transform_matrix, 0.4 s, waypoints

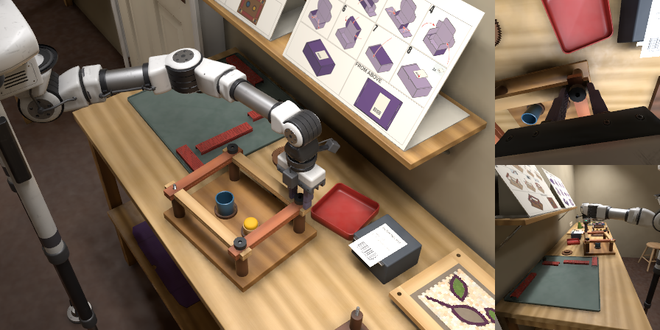R 649 -514 939, 0 0 -100, 14 -99 0, 37. Base. Camera 49 -1279 2018, 37 61 -70, 83 -55 -4
matrix: 0.990 0.142 0.000 0.649 0.142 -0.990 0.003 -0.514 0.001 -0.003 -1.000 0.939; gripper: 0.037
base: 0.000 0.000 0.000

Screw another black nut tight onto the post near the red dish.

matrix: 0.491 0.871 0.005 0.648 0.871 -0.491 0.001 -0.515 0.003 0.003 -1.000 0.939
